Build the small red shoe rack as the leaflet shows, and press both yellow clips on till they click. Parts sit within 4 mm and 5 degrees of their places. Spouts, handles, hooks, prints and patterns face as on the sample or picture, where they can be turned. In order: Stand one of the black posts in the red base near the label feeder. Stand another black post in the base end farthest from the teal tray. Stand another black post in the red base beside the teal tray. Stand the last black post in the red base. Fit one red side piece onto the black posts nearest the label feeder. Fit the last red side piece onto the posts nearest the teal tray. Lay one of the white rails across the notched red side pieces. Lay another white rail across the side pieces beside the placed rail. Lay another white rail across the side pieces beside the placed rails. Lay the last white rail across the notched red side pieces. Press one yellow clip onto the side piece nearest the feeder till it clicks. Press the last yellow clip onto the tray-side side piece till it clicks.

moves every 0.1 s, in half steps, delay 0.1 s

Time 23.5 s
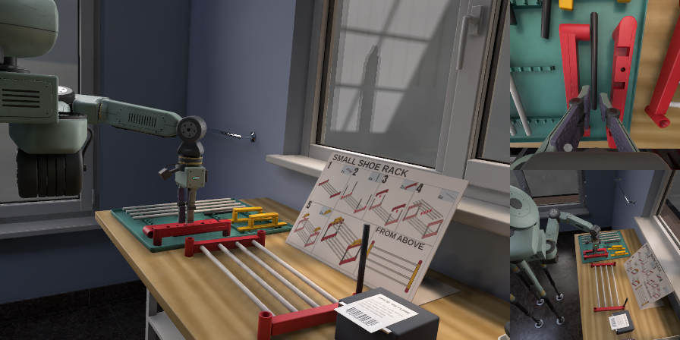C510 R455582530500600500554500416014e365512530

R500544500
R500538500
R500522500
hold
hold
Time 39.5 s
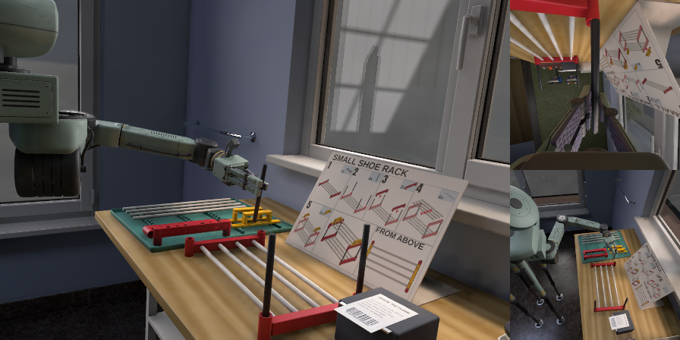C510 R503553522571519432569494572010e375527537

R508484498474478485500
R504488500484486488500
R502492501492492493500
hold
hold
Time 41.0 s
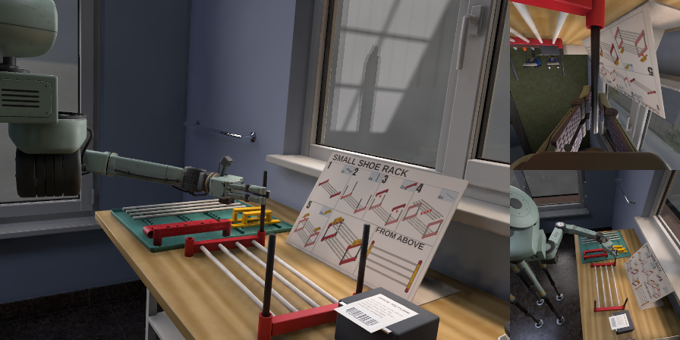C510 R505560521582499442558500582010e368546535

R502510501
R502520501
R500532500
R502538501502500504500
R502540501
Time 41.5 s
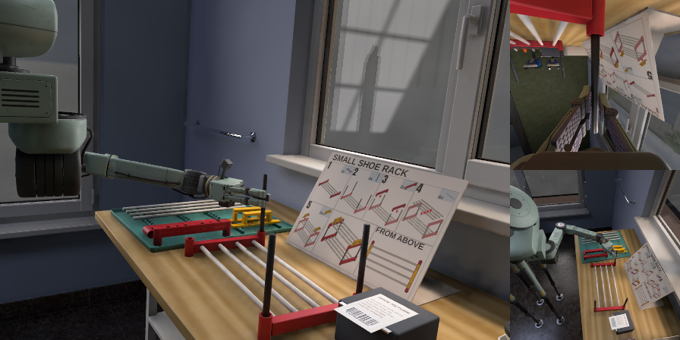C510 R505562521582499442558500582010e369548535

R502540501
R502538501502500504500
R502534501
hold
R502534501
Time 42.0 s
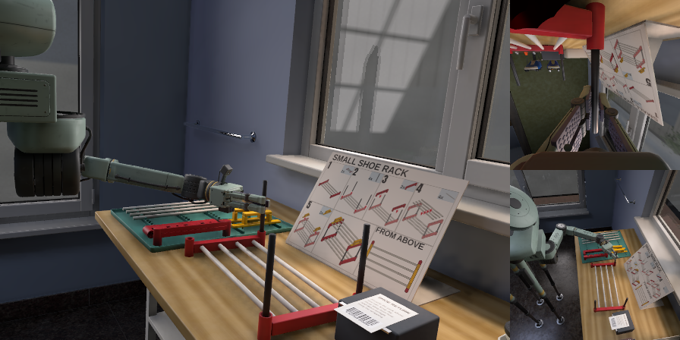C510 R505566521582500442558500582010e369550535

hold
R502532501
R502518501501500503500
R501506503501500503519e497490501
R501502503499500502500e497490501
hold
R498496499
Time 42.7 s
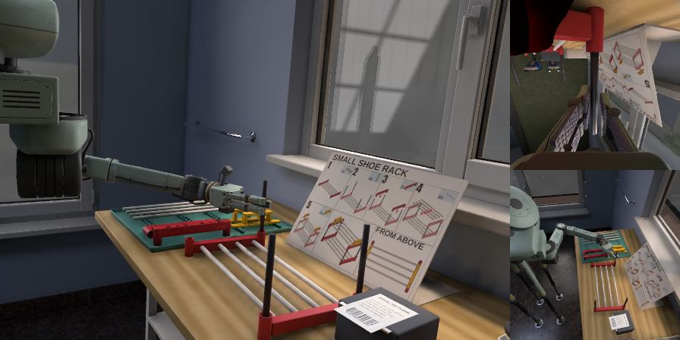C510 R505567522582500442558501582017e369550535

hold
hold
hold
hold
R483494513
R465490528503502499490
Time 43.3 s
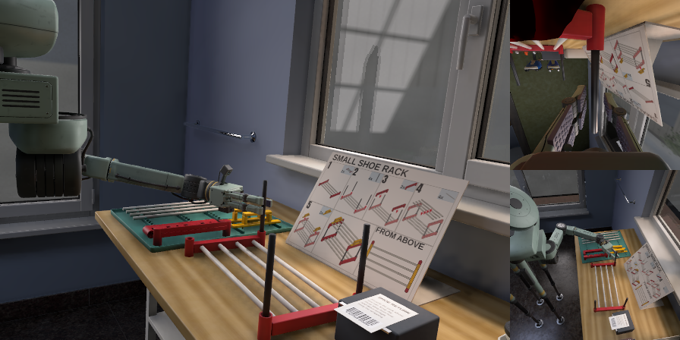C510 R504566522582500442558501582029e369549535

R455490536510508499500
R457494533520516498500
R467500527527522498500
R480504521528526496500e534468513
R485506517528528496500
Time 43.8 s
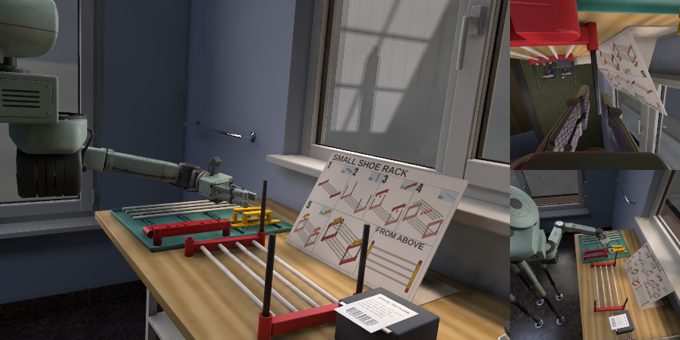C510 R494564530574508433567488573019e366544535

R485508517530526497500
R485508517530526497500
R484506519530526497500
R485508517529524499500
R484506519530526497500
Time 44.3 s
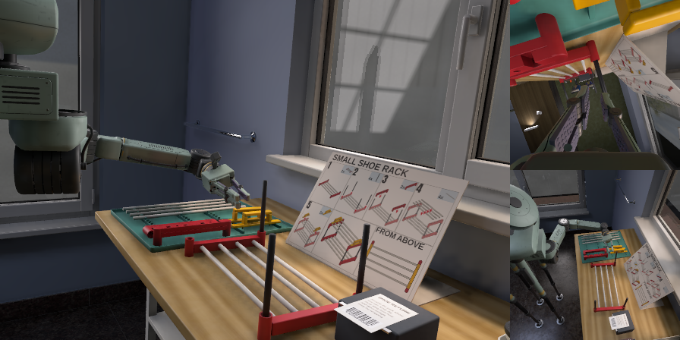C510 R490566534559524423580470552019e376537538

R483506517530526497500
R484508519530526497500
R484508519527526498500
R484506519527526498500e531466500
R484506519530524497500e528464500
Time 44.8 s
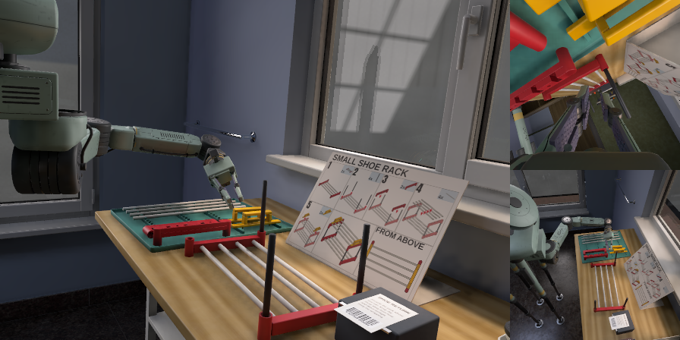C510 R486568539540544420588458521019e385531540

R484506519530524497500
R484504519530526497500
R484508519530526497500
R486506520530524497500
R483506520529524499500
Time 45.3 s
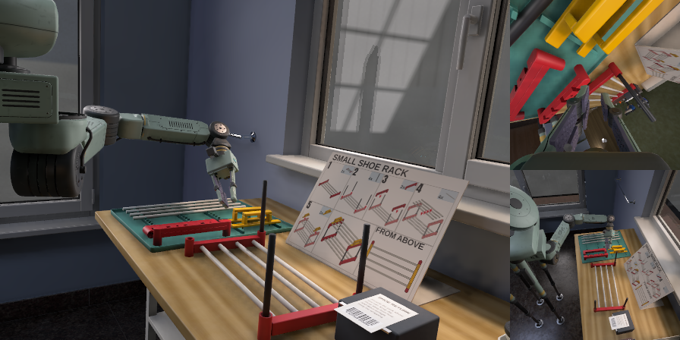C510 R481570545522567429588454485019e391523540

R483506520527526498500
R483508520528526496500
R486506520530524497500
R486506520530524497500
R485506521530526497500
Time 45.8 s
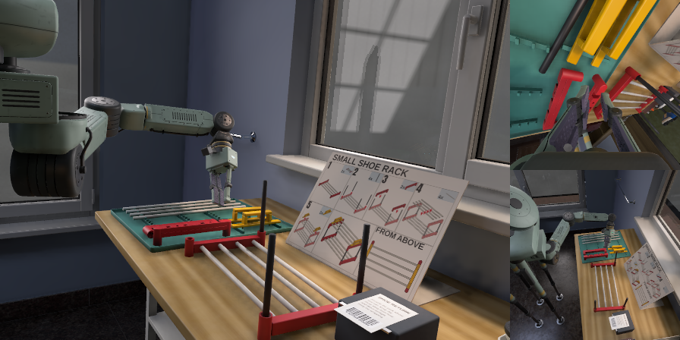C510 R477571550510583445580461454019e393517538

R483506520529526499500e493470491
R483504520530526497500e488476493
R485504521530526497500e483496497
R485506521528524496500e480498498
R485506521528524496500e479494497
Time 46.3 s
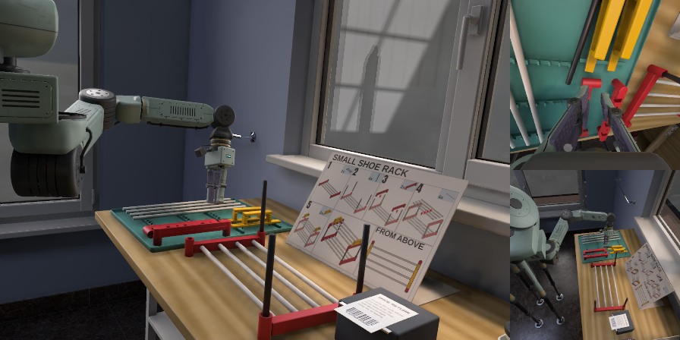C510 R472573556501595469564475427019e390512537

R485504521530524497500e475506499
R485506521530526497500e475508499
R486514520527524498500e474502496
R487522518525522497500
R490534513517516499500
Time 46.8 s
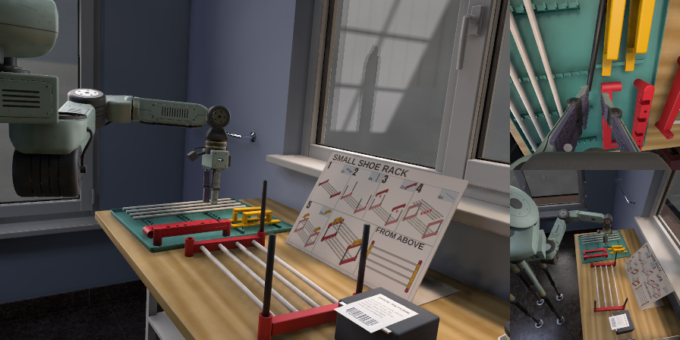C510 R468575561500600494545495411019e384513536

R497542505507506500500
R499530502
R500512500500500500500
hold
hold
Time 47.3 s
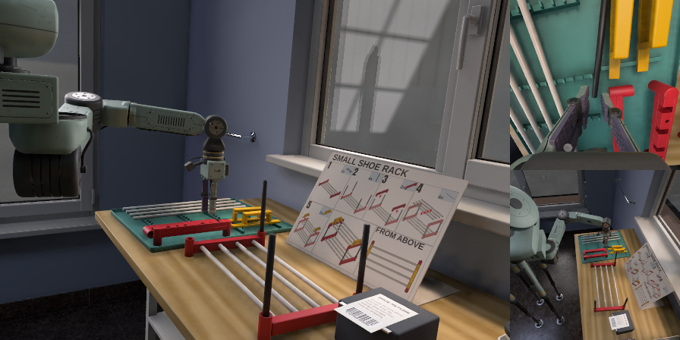C510 R467582562500600500541500409019e381515536

hold
R500510500
R498522499
R498530499
R500530500
R500528500
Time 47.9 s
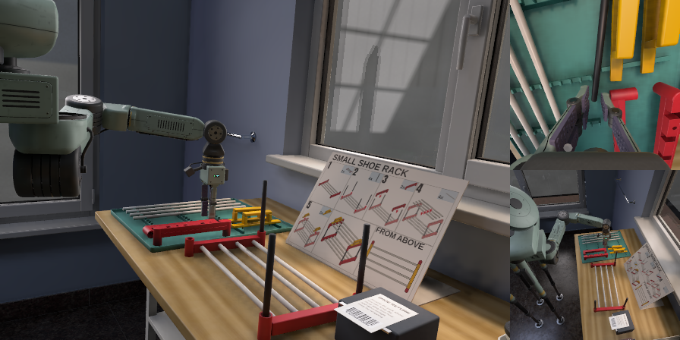C510 R467587562500600500541500409019e381517537

R500524500
R501514498
R502504497
hold
hold
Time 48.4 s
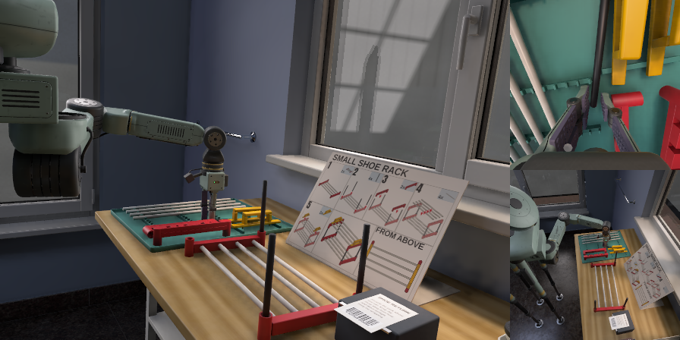C510 R467590562500600500541500409019e381519537

R501502498500500500481
hold
R499502497
hold
R500500500
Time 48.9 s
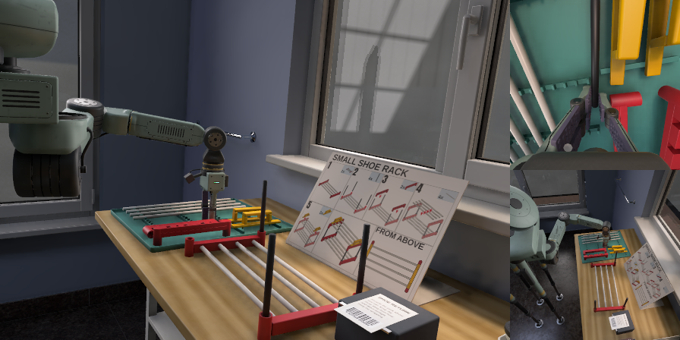C510 R468590561500600500541500409011e381519537

hold
hold
hold
hold
hold
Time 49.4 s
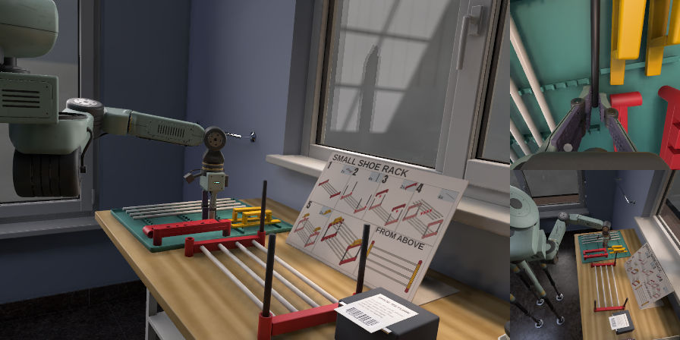C510 R468591561500600500541500409011e381519537

R500478500
R499452497
R498428485495496501500
R495414466488490504500
R492424446480482507500
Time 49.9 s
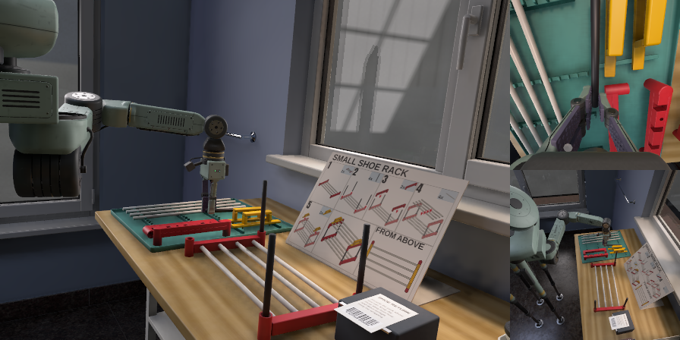C510 R467579559499600497543498410011e381515536

R489442433474478508500
R489452428470476508500
R491454429469476509500
R492454432469476509500e500486496
R494452433469476509500e499486495
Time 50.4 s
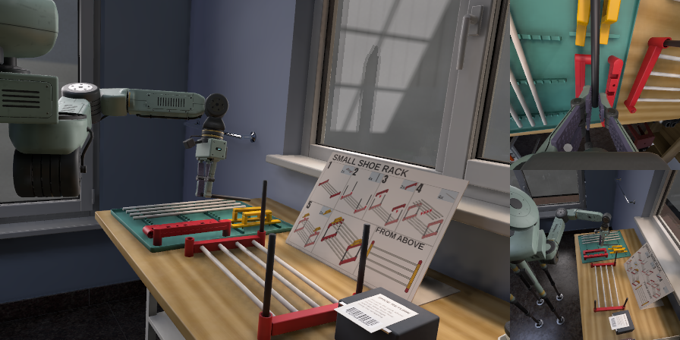C510 R465565543496597476559483421011e381509534

R494452436470476508500e496490495
R497452440470476508500
R496454444470478508500
R495454446469476509500
R498454450469476509500
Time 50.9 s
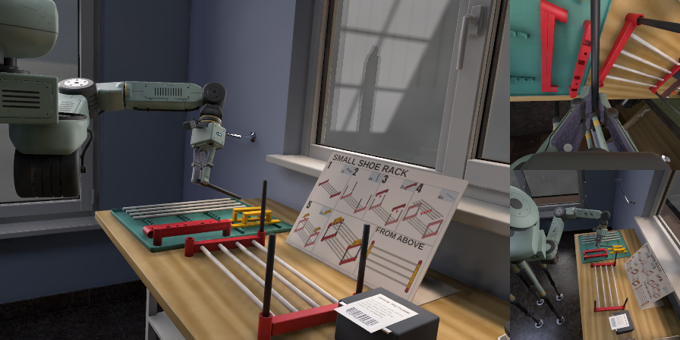C510 R464552525498585448577468445011e379507533

R499452451469476509500e487494495
R499454455472478509500e483494494
R498460461474478508500e480498495
R497468470478482505500e481502496
R499476478484488504500e486502496
